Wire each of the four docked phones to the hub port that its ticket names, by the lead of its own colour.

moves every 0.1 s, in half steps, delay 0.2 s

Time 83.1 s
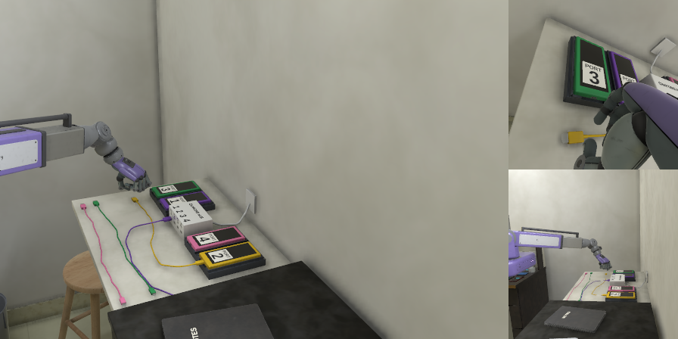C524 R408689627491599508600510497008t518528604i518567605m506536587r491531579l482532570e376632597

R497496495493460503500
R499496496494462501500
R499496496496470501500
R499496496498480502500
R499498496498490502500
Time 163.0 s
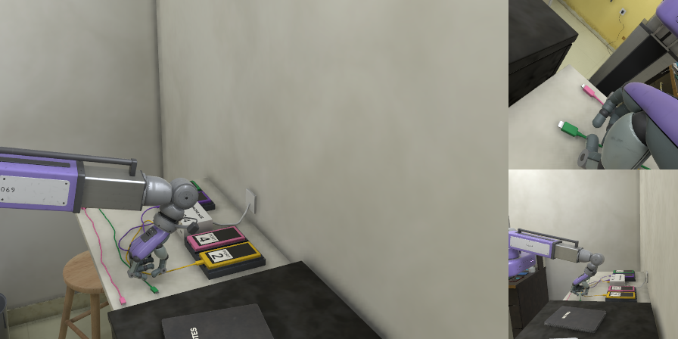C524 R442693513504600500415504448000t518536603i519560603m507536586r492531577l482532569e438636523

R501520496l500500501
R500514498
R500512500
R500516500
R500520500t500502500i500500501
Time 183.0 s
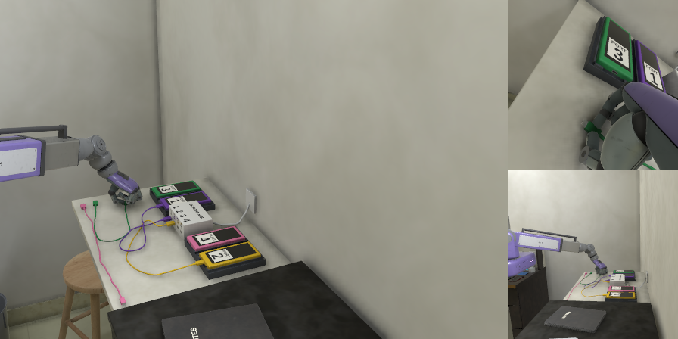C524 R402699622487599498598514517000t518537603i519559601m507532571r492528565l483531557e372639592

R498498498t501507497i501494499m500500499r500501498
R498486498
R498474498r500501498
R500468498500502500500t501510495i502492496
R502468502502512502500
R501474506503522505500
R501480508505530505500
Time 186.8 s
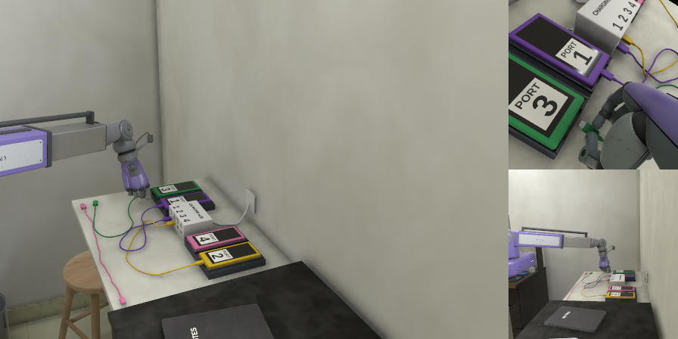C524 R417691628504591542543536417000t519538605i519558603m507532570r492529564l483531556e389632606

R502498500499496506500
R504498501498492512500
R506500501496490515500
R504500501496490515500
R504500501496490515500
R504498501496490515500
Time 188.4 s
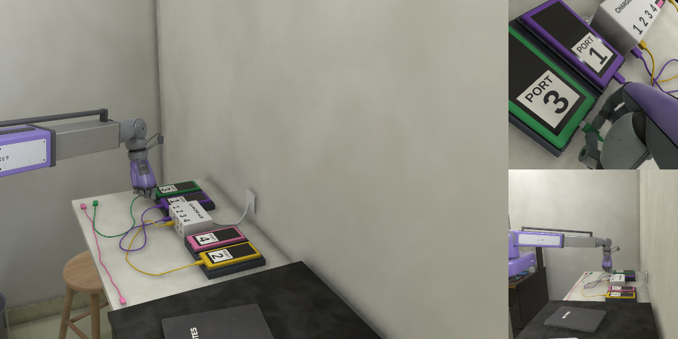C524 R419692629485592536545539420000t519538605i519558603m507532570r492529564l483531556e398631610

R504498501
hold
hold
hold
Rt500506496i500497499r500500499
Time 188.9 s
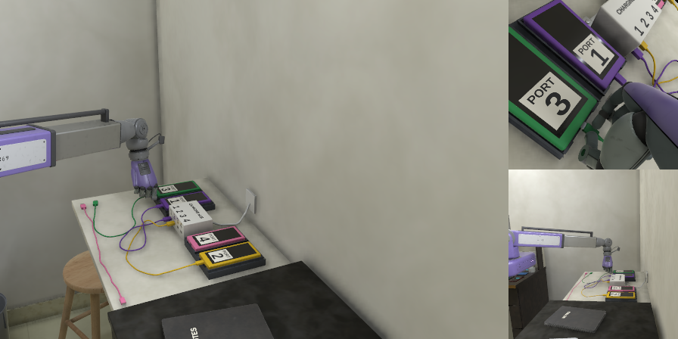C524 R420692630485592536545539420000t519538605i519558603m507532570r492529564l483531556e399631610

Rt501500500i500501500r500500501l499500500
Rt500499500r499500500l499500500
Rr500500499l501500500
Rt500498500i500501500r500500499l501500500
Rt500498500i500502500
Rt500495500i499505501m500500501r500500501l500500501
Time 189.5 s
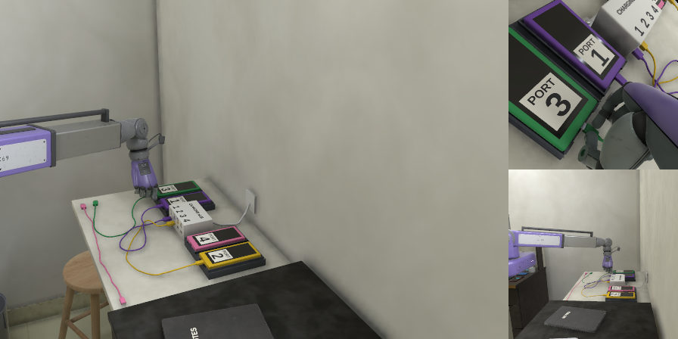C524 R420692630485592536545539420000t519537604i519559603m507532570r492529565l482531556e399631610

Rt499495500m500500503r500501507l500500506
Ri499503501m500502511r499501506l500499508
Rm500501508l500500506
Rt499499500m500501509r499501503l500500506
Rm500501506r500501503l500502507
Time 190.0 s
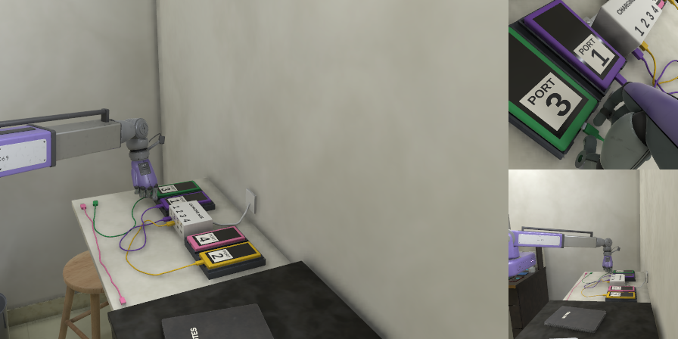C524 R420692630485592536545539420000t519532604i518564604m507532572r492529568l483531559e399631610

R498498500r500501503
R498496502m500501503r500501503l500502505
Rm500501503r500501503
Rm500501502r500500502
R498498500m500501502
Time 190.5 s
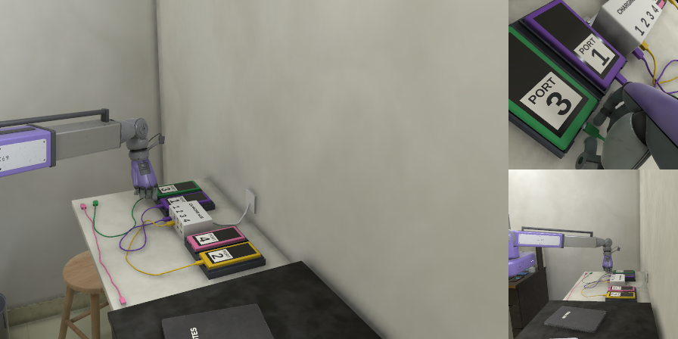C524 R419692630485592536545539420003t518531604i518564604m507534583r492531576l482532568e399631610

Rm499502501l500500501
hold
Rm500501501
hold
R500498498498500500500
R499498496485500494500
R497500495472498487500
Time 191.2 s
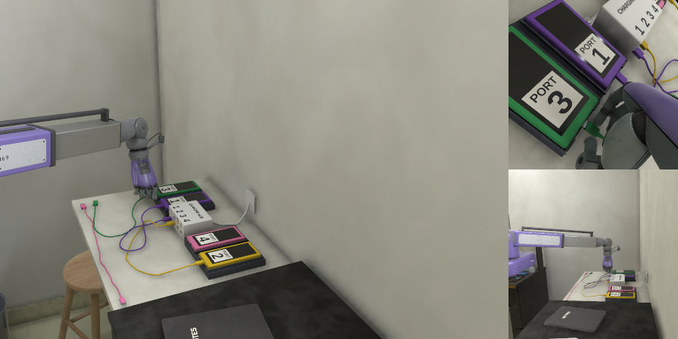C524 R419692630485592536545539420004t518531604i518564605m506536586r492531578l482532570e399631611

R496500497466498484500
R496502497464498484500
R495502495466498484500
R497502495468498487500
R498500498479500491500
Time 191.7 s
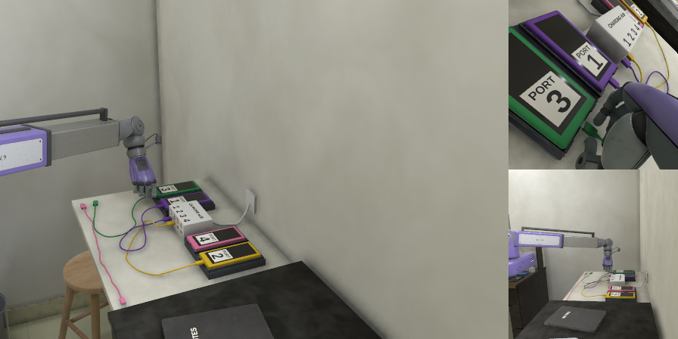C524 R419693629493599515549516414004t518531604i518564605m507536587r492531578l482532570e394634621

hold
hold
hold
R498502498507500491500
R498504498513500482500
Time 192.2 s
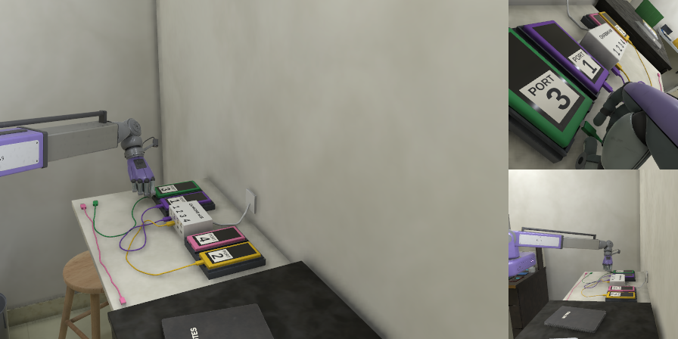C524 R419693628500600500550500413004t518531604i518564605m507536587r492531578l482532570e392638628

R498506498514500478500
R498506498511500480500
R500504498508500487500
hold
R500496498500500498500
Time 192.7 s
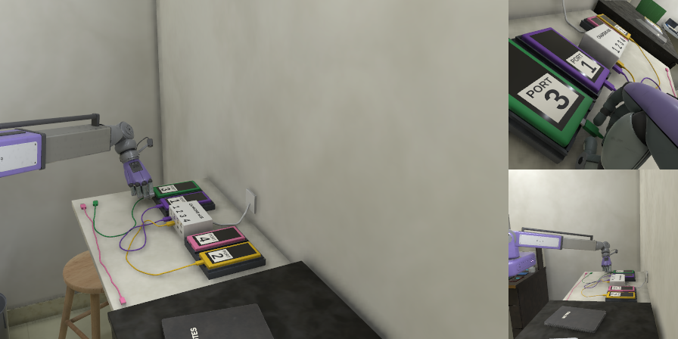C524 R419695629513599508550500413004t518531604i518564605m507536587r492531578l482532570e386640624

Rt500502500i500499500
Rt500505500i501496500
hold
Ri501495500
Rt500502500i500495499
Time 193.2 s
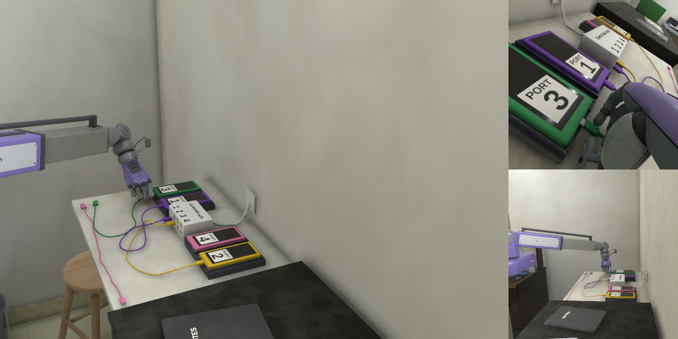C524 R419695629516598509550500413002t518533604i518563605m507536587r492531578l482532570e385641623

Rt500498499i500499499
Rt501506495i502492494m500500498r500499497l501500499
Rt502516489i504485488m500498496r500499496l501499496
R500498498500500502500t503521486i505480485m500498496r500499496l502499496
R500496498494502509500m500498496r500499496l502499496
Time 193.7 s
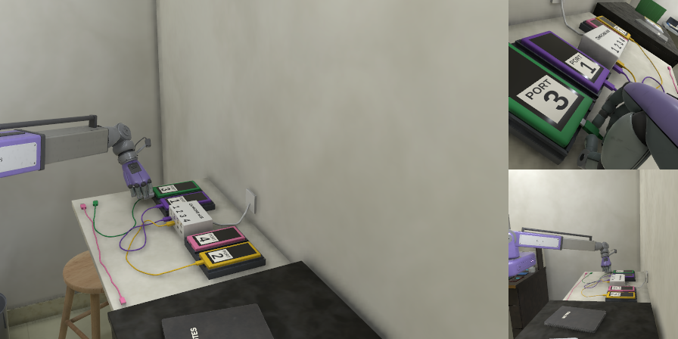C524 R419695629516598509550500413000t518535604i519559604m507536586r492531578l482532570e385641623

R500494500491504517500t503521487i505481486m500498496r500499496l502500496
R500492500488506522500m500498496r500499496l501499496
R500492500488506522500m500499496r500499496l501499496
R502494500492506515500i505480485m500499496r500499496l501499496
R504498501497506506500t503520485m500499496r500499496
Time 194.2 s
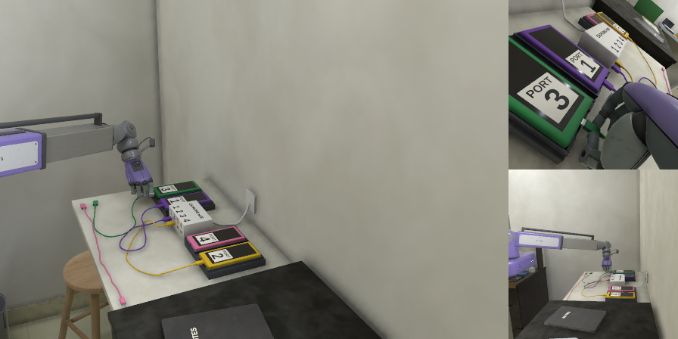C524 R419694629507600504547500412000t518538603i519558603m507533580r492530572l484531563e389639626

R506498501500506502500m500499496r500499496l500500498
R506500503500506500500m500499496r500499496l500501498
R508500503500506500500
R508500503500506500500i505480484m500500497r500500497l500501499
R510500504500506500500
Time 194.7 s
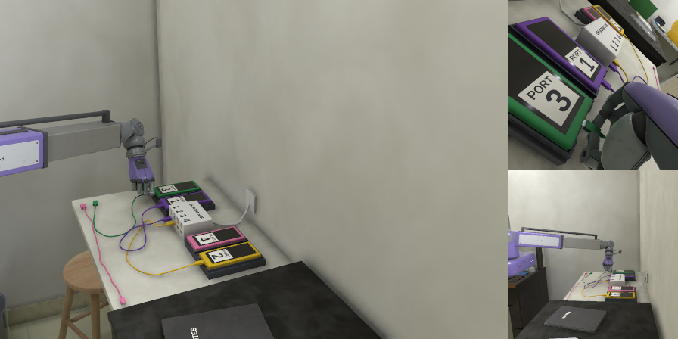C524 R419694629500600500543500410000t517538603i519558603m507532574r492528567l483530559e394639630

R509500506500506500500
R509500506500506500500m500501498r500501498
R510500504500506500500
hold
R508500503
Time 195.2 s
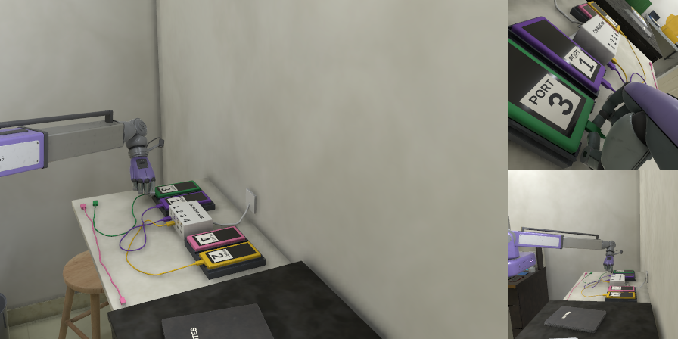C524 R420694630500600500538500407000t517538603i519558604m507532571r492528565l483531557e396639632

hold
hold
R502500500t504515491i504484489
R498500500t501505497i501494497
R498500500t500499500i500501500r500499500
R498500500r500499500
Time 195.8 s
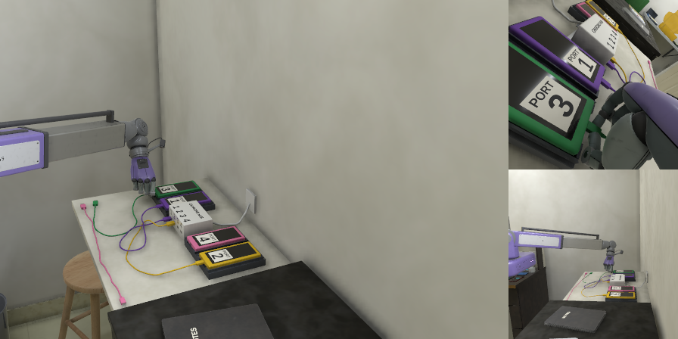C524 R420694630500600500536500407000t516538603i519558604m507532570r492529565l483531557e396639632

Rt500499500r500500499
R498496498t500499500i500500499r500501500
R495478495t500496500i500502500
R489460492502498500500t500492501i499505501m500500504r500500503l500500503
R478452488502488500500t501493501i499506501m500501508r499500503l499500505
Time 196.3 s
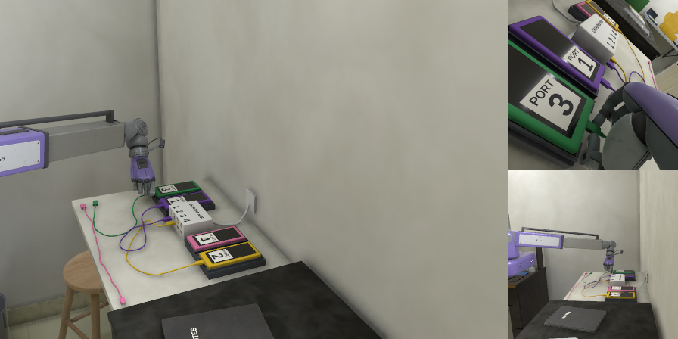C524 R420694630500600500536500407000t516536603i519561604m507532570r493529565l483531557e396639632

R466456486500476500500t501500500i500499500m500502509r499502509l499501509
R460470486500466498500t501503500m499502509r499502508l500500505
R458482485502462498500t501504500m500501504l500501504
R458490485502460498500m500501503r500501504l500501506
R456492485502460500500m500501503r500501503
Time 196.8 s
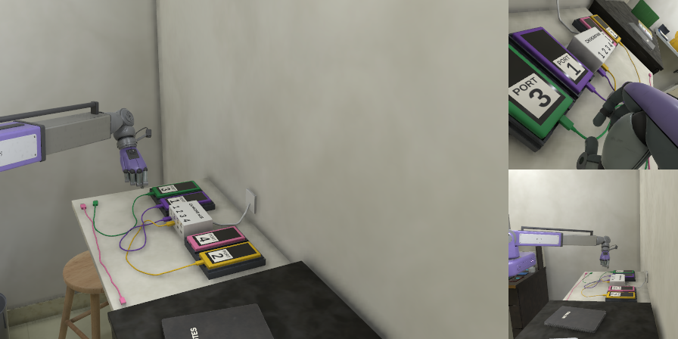C524 R414685628500600501550500413002t517532604i518563605m507534579r492530573l482531564e387631626

R456494485502460500500
R456494485502460500500m499501503
R458496485502460498500m500501503
R458498485502460500500m500501503
R458500485502458500500
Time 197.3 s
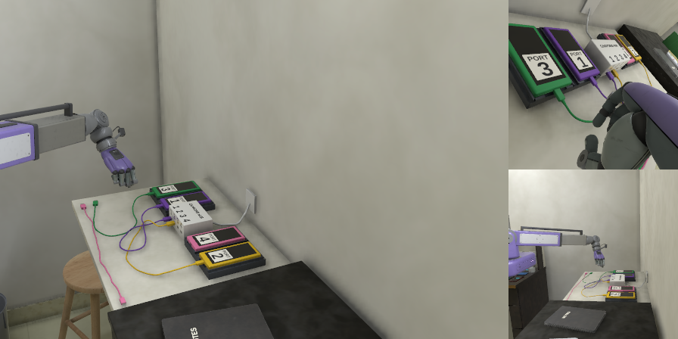C524 R402683624500600502579501438000t518534604i518562604m506535584r492532578l482532570e371629614

R458502485504460501500
R458506485504460501500
R458510485502460500500
R460514486502460500500
R458518485502460502500
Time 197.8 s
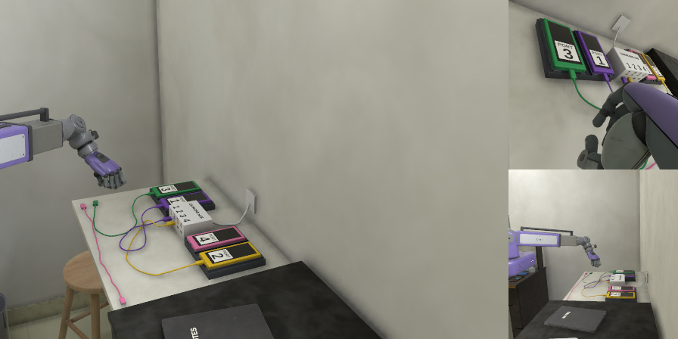C524 R391684621499600504596502471000t518534604i518562604m507536586r492532578l482532570e358629601

R458518485502460502500
R462518486502464502500
R470514487504472501500
R479510491502480500500
R489504494502488500500
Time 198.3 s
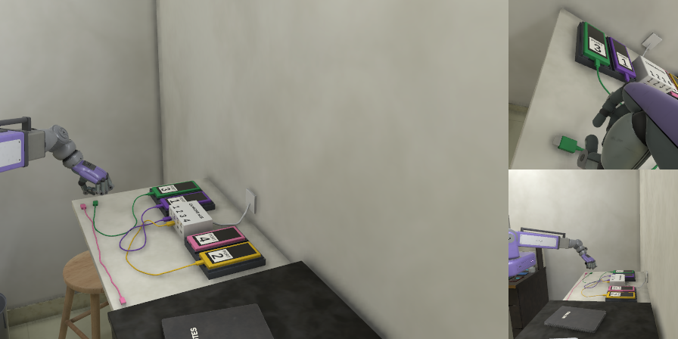C524 R381689618496600504600503504000t518534604i518562604m507536586r492532578l482532570e350632588

hold
hold
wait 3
R502500498
hold
hold
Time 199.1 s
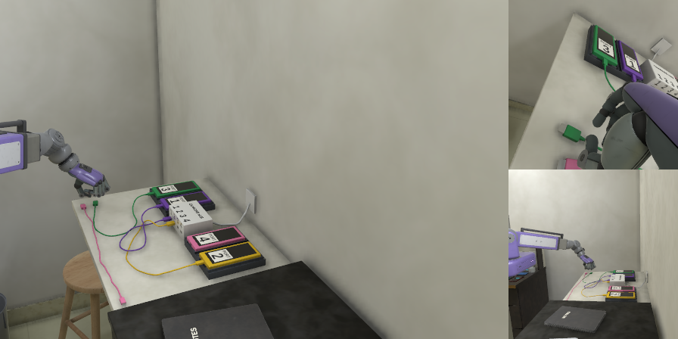C524 R378690617496600505599503511000t518534604i518562604m507536586r492532578l482532570e348633583

hold
R500500502497494504500t500496500i499503501
R499504504495488507500t500494502i499505501
R501510506492482511500t500495501
R501514508490478513500t500497500
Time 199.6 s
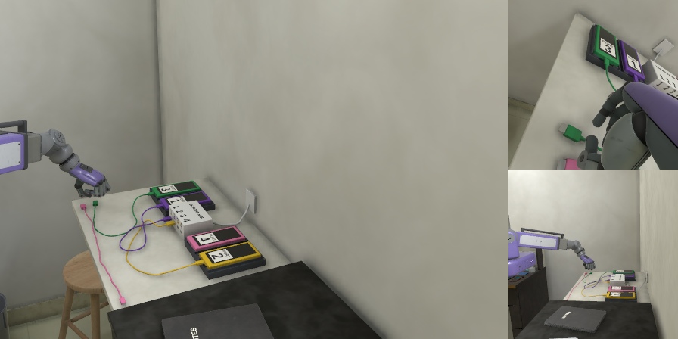C524 R379690617494600504599505514002t518532604i518563605m507536586r492532578l482532570e348633584

R501522506492482511500
R499530504495488505500
R498528500498494502500
R500522500
R500516498
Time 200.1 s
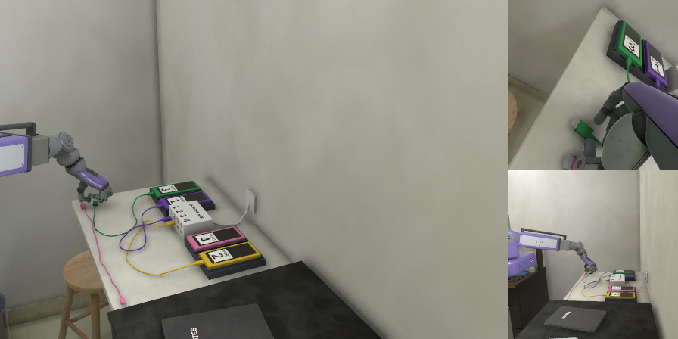C524 R378695619487599496595514527008t518528604i518567605m507536586r492532578l482532570e353636586

R500516498
R498520498
R498524498500500502500t500502500i500500502
R498524498t500504501i500498502
Ri500498502
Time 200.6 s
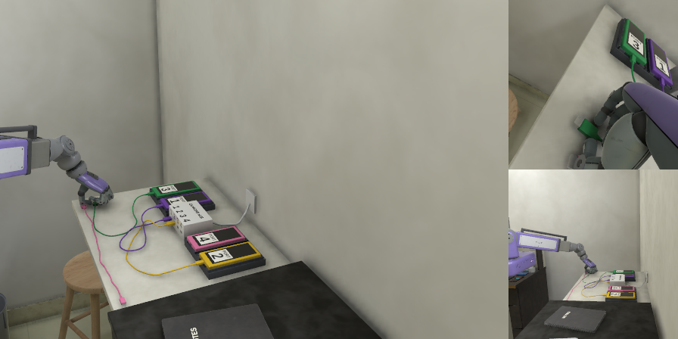C524 R378698619487599496595514528007t518529603i518565603m507536586r492532578l482532570e353638586

R496524499t500504501i500498502
Ri500498502
Rt500503502i500498502
Rt500500502i499502502
Rt501502500i500498500m500500499r500499498l501500500
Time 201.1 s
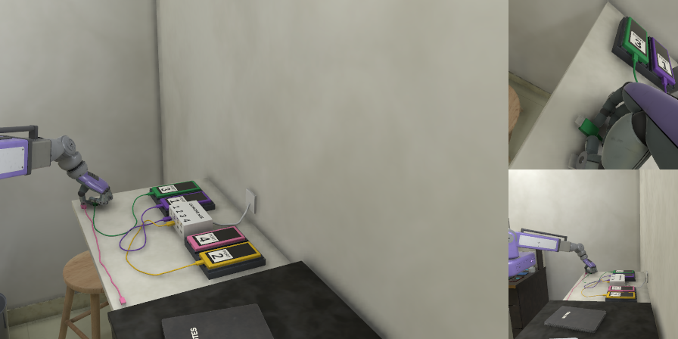C524 R378699619485599496595515528001t517533602i519561602m507536586r492532578l482532570e354638587

Rt501506498i501495498m500498496r500499496l501499497
Rt501509497i501492497l502499496
R500522498m500498496r500499496
Rm500498496r500499496l502499496
Rm500498496r500499496l501499496
